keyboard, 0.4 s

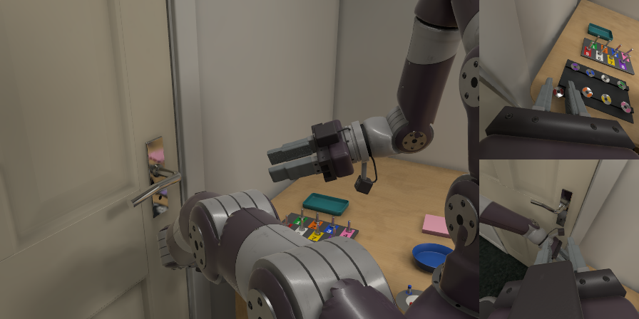R 58 318 747, -94 32 11, 0 -33 94, 34. L -32 539 830, 33 54 78, 93 -5 -36, 27. Camera 560, -1 38 93, 100 2 0

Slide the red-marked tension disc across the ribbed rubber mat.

L> s1 x6
